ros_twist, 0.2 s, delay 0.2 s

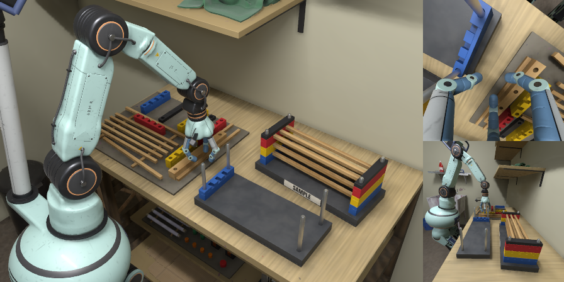R 367 -87 104, 3 -8 -100, -3 100 -8, 46, tips 0 -31 147, 27 16 146, -27 16 146. Base. Camera -426 -884 1033, 57 55 -61, 67 -74 -4

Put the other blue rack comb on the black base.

twist: {linear: {x: 0.092, y: 0.223, z: -0.016}, angular: {x: 0.03, y: 0.02, z: -0.03}}
gripper: {position: 0.046}
thumb: {thumb_x: 0.000, thumb_y: 0.000, thumb_z: 0.000}
index: {index_x: 0.000, index_y: 0.000, index_z: 0.000}
middle: {middle_x: 0.000, middle_y: 0.000, middle_z: 0.000}
cmd_vel: {linear: {x: 0.000, y: 0.000}, angular: {z: 0.00}}
